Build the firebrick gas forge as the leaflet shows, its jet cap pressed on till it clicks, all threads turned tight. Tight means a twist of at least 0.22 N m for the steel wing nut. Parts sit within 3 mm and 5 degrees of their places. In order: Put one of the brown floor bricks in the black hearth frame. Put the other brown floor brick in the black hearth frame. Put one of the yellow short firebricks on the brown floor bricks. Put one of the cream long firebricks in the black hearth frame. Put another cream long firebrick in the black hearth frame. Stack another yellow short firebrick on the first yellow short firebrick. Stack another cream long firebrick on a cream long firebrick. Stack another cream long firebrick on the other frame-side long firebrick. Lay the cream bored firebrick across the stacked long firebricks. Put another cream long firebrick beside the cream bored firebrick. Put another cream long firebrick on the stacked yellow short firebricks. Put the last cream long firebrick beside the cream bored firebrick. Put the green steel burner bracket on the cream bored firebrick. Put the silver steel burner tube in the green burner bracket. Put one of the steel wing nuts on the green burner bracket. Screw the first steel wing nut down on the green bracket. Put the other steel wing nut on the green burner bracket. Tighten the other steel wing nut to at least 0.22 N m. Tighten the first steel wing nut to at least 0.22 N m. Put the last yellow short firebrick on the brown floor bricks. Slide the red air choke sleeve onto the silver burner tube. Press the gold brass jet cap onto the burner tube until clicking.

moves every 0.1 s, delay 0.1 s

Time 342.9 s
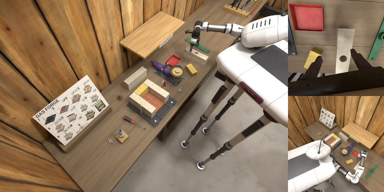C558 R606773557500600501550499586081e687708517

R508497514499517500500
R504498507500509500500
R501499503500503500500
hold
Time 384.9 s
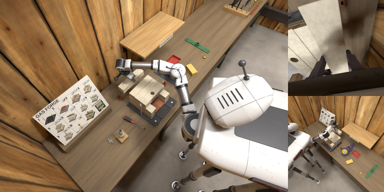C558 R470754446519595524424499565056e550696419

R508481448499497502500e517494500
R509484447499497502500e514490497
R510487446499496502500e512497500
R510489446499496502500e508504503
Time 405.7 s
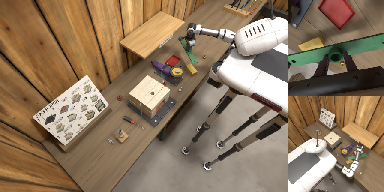C558 R591765539513599508476495597040e669713506

R469484454499509501500
R469484453499509501500
R469484453499509501500
R468485453499510501500
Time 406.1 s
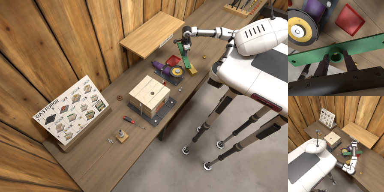C558 R578760519513599505489496599040e661706509

R468486454499510500500
R468487454499510500500e464492512
R468487453499509500500e462494512
R468488453498509500500e459486507
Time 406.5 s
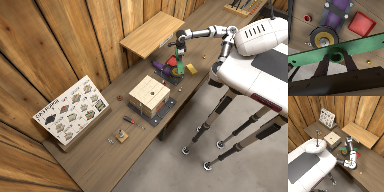C558 R565755499513599502505498600040e646702514

R467488454498510500500e457483504
R467489454499510499500e454487504
R467490453499510499500e449498506
R467490453498510499500e447503505
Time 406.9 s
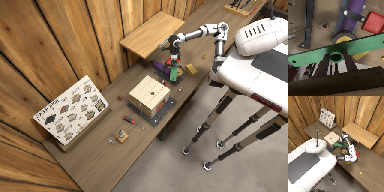C558 R551752480515599498520499598040e626697515

R468490453498510499500e448499500
R468490454499510499500e446502497
R468491454499510499500e446501493
R467492454498510498500e445503490
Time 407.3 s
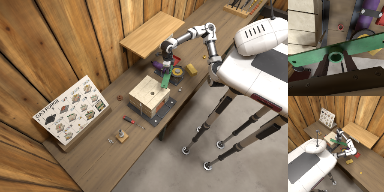C558 R538749460516599494535501594040e603698514

R467492454498511498500e446504486
R468492453498511498500e450499481
R468492454498511498500e451502479
R470491456499511498500e452507478
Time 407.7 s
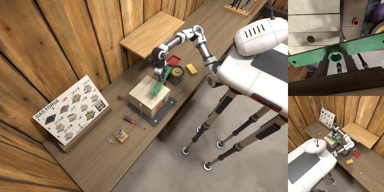C558 R524747440518598488550501586040e581698506

R473492460499511497500
R478492468499510497500
R484492476499509498500
R492493487
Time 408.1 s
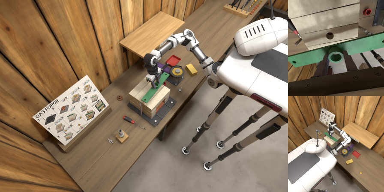C558 R515744425520597484563500578040e567698497

R498496497499502500500
hold
hold
hold
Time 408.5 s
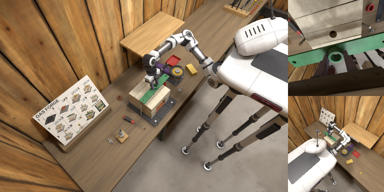C558 R514744424520597483564500577040e567698497

hold
hold
R501496500
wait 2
R500497500
hold
R496500503501500500500
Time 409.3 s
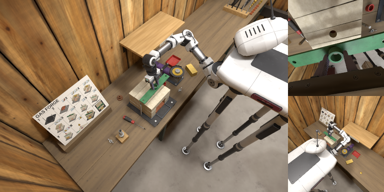C558 R514744424519597483564500577040e567698497

R489506508502502502500
R487514509502503502500
R493520505
R499524501
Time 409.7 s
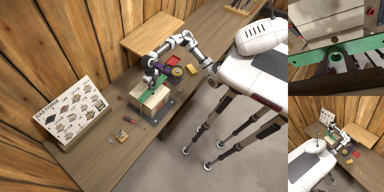C558 R510750427517597485566500575040e566700497

R500524500
R501520500
R500513500
R500505500
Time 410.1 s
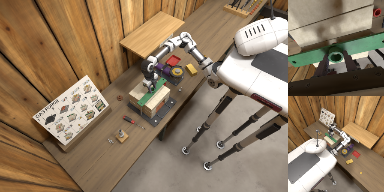C558 R510760427517597485566500575040e565704498

R501500500
hold
hold
hold
R500504500
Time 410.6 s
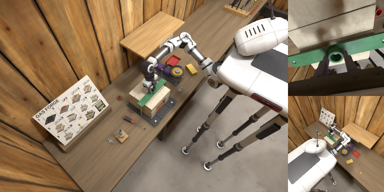C558 R510761427517597485566500575040e565705498

R500510500
R500509500
R500503500
hold
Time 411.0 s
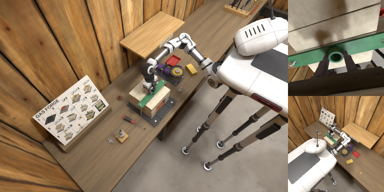C558 R510765427517597485566500575040e565706499

hold
R500497500
hold
hold
hold
R500500500500500500510
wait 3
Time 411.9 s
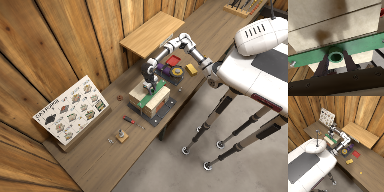C558 R510765427517597485566500575040e565706499

hold
hold
R500496500
R501485500
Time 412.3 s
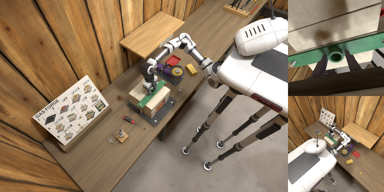C558 R510764427517597485566500575050e565706498

R496479504501499501500
R485484513502498502500
R474492521502498503497
R467497527503497503500
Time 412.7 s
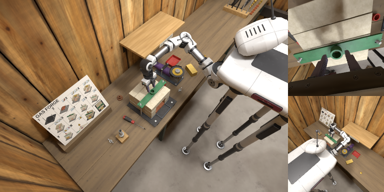C558 R504758432515598487565500576050e565703497

R465498529503497504500
R466499527503498504500
R470500524502498503500
R476500519502498503500
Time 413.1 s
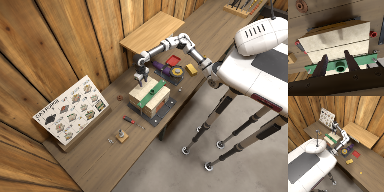C558 R490757443511599491562500579047e561705494

R484500514
R492500507
hold
hold
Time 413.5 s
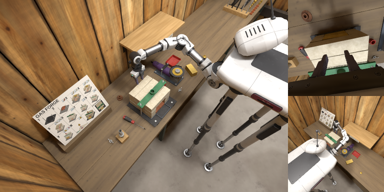C558 R486757447509599492561501579047e560705493

hold
B497504506
B491511518
B484519533
B477527546
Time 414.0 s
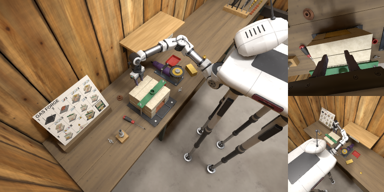C558 R484757437509599492559501581047e555705483

B472532555
B469535560
B468535561
B470533558
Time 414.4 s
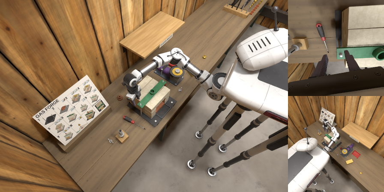C558 R480757388510599494544501590047e543705443

B474529551
B480523541
B487515527
B495507512
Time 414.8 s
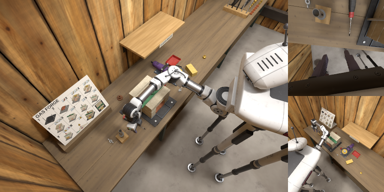C558 R484757345511599496531500595047e538705413

hold
hold
hold
hold
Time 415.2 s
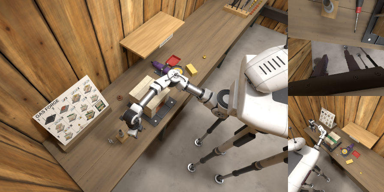C558 R484757343511599496530501595047e538705413

hold
hold
R487502505500499501500
R473504510501499502500
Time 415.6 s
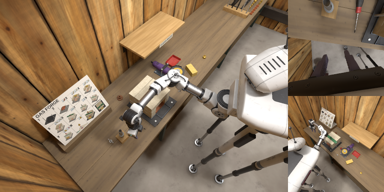C558 R484757343511599496530501595047e538705412

R461507515501498503500
R454508518501497504500
R453509519502497505500
R457509517502497506500
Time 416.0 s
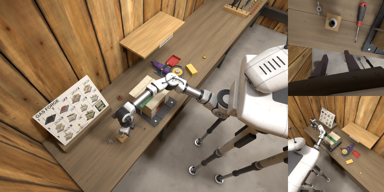C558 R467760350507600497527501596047e534709405

R465509513502498505500
R474508510501498504500
R486505506
hold
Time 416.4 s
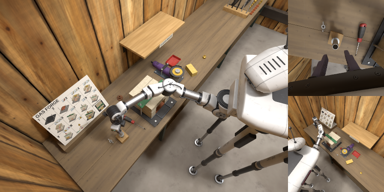C558 R453764355501600499524501597047e531713399

R499500500501500501500
hold
R500502499
R501512499
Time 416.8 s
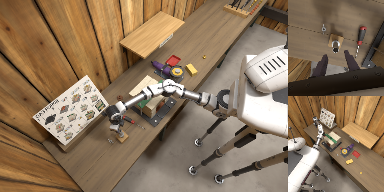C558 R453764355500600500524500597047e531712399

R501524499
R500532499
R500534498
R500529499
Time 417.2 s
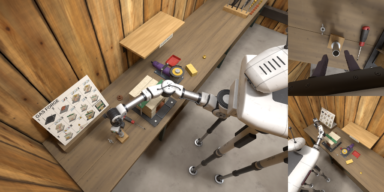C558 R453774354500600500524500597047e530718401

R501521499
R501511500
hold
hold
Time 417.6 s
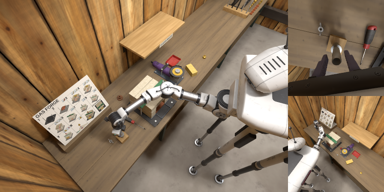C558 R453782354500600500524500597047e530721401

R500500500500499500465
hold
hold
hold
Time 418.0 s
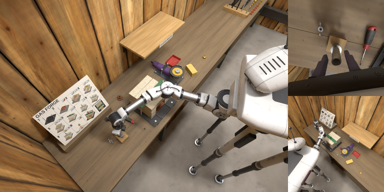C558 R453782354500600500523500597047e530721401

hold
hold
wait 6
R499500500
hold
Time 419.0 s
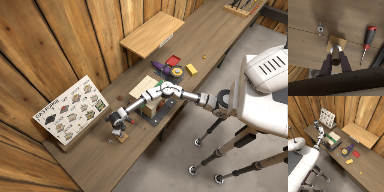C558 R453782354500600500523500597023e530721401

hold
hold
R500489500
R500478500
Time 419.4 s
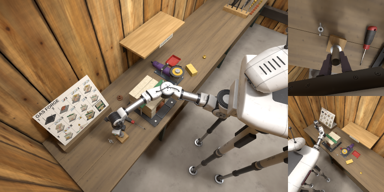C558 R453782354500600500523500597023e530720401

R500469500
R501465501500501501500
R504460506500506501500
R509455513500511500500
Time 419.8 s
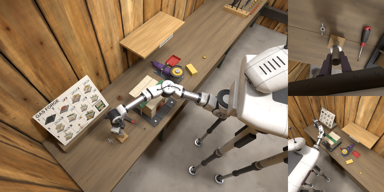C558 R453769355499600500524500597023e532713402

R518452522500516500500
R525453531500519501500
R529457537500521500500
R532461540500523500500
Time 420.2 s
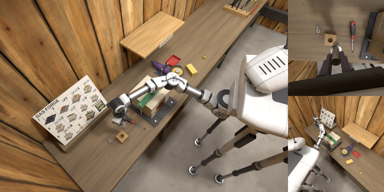C558 R462749365498600500547501588023e540701414

R534466542500524500500
R535469544499524500500e534488540
R536473546499525500500e535494539
R537478548499526499500
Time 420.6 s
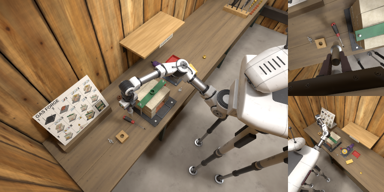C558 R476735383498600500574502567023e555694431

R539482548500527499500e542492534
R539485549500527499500e541500534
R539489550500527499500e544501531
R539493550499527499500
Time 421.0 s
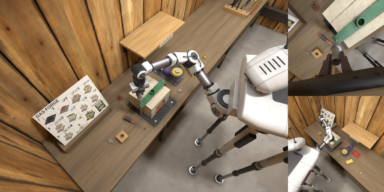C558 R492728404499600500594501533023e573693445

R538496548499527499500
R535498544500527499500
R527499534500523499500
R518500523500518500500
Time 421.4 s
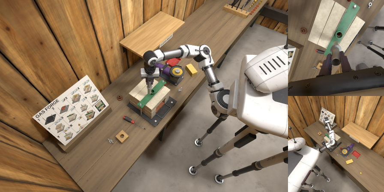C558 R507727423500600500600500494023e591691452

R508501512500510500500
hold
R500499500
hold
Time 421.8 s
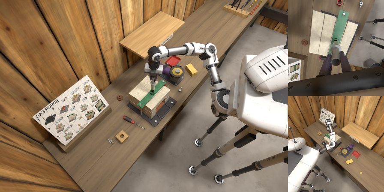C558 R510727428500600500598500482023e595690453

hold
hold
R499505499
R498511498499499500500
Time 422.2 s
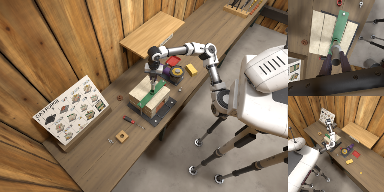C558 R510728428500600500598500482023e594690453

R499515498
R500516499
R500514500
R500510500
